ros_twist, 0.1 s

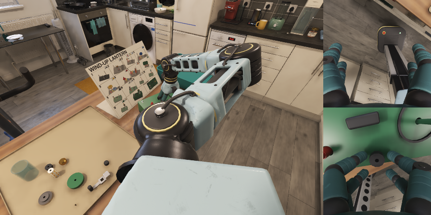R 90 -668 99, 0 0 -100, -86 -51 0, 32, tips 18 -24 131, 19 24 131, -19 24 131, -19 -24 131. L 328 226 345, 0 0 -100, 0 -100 0, 112, tips 19 66 131, 19 -66 131, -19 -66 131, -19 66 131. Base. Head -83 44. Camera 61 -83 624, 9 -71 -69, -99 -12 0

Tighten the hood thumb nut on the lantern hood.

right_twist: {linear: {x: -0.024, y: -0.026, z: 0.000}, angular: {x: 0.00, y: 0.00, z: 2.18}}
right_gripper: {position: 0.032}
right_thumb: {thumb_x: 0.000, thumb_y: 0.000, thumb_z: 0.000}
right_index: {index_x: 0.000, index_y: 0.000, index_z: 0.000}
right_middle: {middle_x: 0.000, middle_y: 0.000, middle_z: 0.000}
right_ring: {ring_x: 0.000, ring_y: 0.000, ring_z: 0.000}
left_twist: {linear: {x: 0.000, y: 0.000, z: 0.000}, angular: {x: 0.00, y: 0.00, z: 0.00}}
left_gripper: {position: 0.112}
left_thumb: {thumb_x: 0.000, thumb_y: 0.000, thumb_z: 0.000}
left_index: {index_x: 0.000, index_y: 0.000, index_z: 0.000}
left_middle: {middle_x: 0.000, middle_y: 0.000, middle_z: 0.000}
left_ring: {ring_x: 0.000, ring_y: 0.000, ring_z: 0.000}
cmd_vel: {linear: {x: 0.000, y: 0.000}, angular: {z: 0.00}}
head: {pan: 0.00, tilt: 0.00}
